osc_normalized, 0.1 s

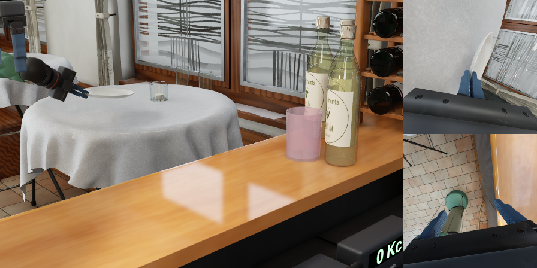R 478 -429 1447, 0 0 -100, 0 -100 0, 110. L 999 218 1196, 86 0 -51, 51 0 86, 4. Camera 36 -1532 1629, 62 73 -29, 76 -66 -1

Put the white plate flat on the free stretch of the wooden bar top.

[-0.001, -0.002, 0.000, 0.000, 0.000, 0.000, -1.00, -0.045, -0.129, 0.046, -0.002, 0.001, -0.034, 1.00]
